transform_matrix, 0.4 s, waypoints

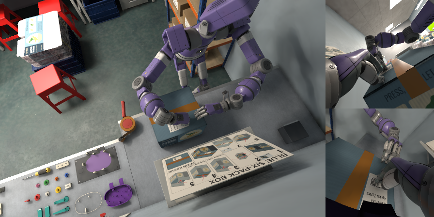R 472 -318 1064, -2 0 -100, 20 98 0, 0, tips 14 43 124, 22 50 125, 4 49 124, -13 50 122. L 476 -217 1073, -3 -72 -69, 4 69 -72, 16, tips 14 -32 124, 21 -63 125, 4 -62 125, -13 -63 122. Base. Camera 740 -450 2097, -34 5 -94, 35 93 -8
right matrix: -0.979 0.204 -0.023 0.472 0.204 0.979 0.003 -0.318 0.023 -0.002 -1.000 1.064; gripper: 0.000; thumb: 0.014 0.043 0.124; index: 0.022 0.050 0.125; middle: 0.004 0.049 0.124; ring: -0.013 0.050 0.122
left matrix: -0.999 0.037 -0.034 0.476 0.050 0.690 -0.722 -0.217 -0.003 -0.723 -0.691 1.073; gripper: 0.016; thumb: 0.014 -0.032 0.124; index: 0.021 -0.063 0.125; middle: 0.004 -0.062 0.125; ring: -0.013 -0.063 0.122
base: 0.000 0.000 0.000

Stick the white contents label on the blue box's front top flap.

right matrix: -0.981 0.194 -0.018 0.483 0.194 0.981 0.000 -0.348 0.018 -0.004 -1.000 1.060; gripper: 0.001; thumb: 0.016 0.048 0.122; index: 0.021 0.047 0.124; middle: 0.004 0.047 0.124; ring: -0.013 0.051 0.122
left matrix: -0.999 0.036 -0.036 0.477 0.051 0.690 -0.722 -0.217 -0.001 -0.723 -0.691 1.070; gripper: 0.022; thumb: 0.014 -0.025 0.125; index: 0.021 -0.061 0.125
